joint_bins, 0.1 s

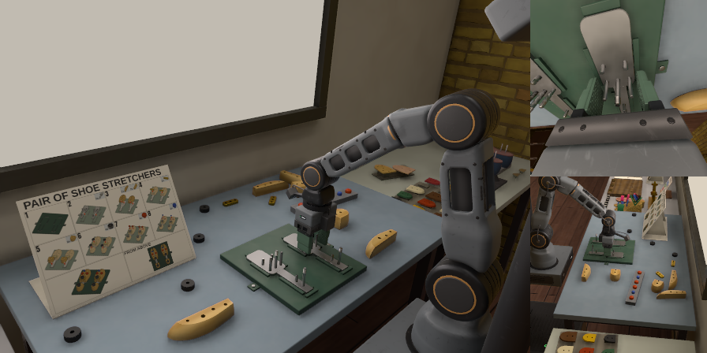R joints -4 7 124 0 49 4, 411 26 41, 0 0 -100, 0 -100 0, 54. Torso joints 327. Base. Camera -139 751 600, 65 -65 -40, -69 -73 5

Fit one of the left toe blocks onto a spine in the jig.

128 126 126 128 132 128 147 128 128 128 128
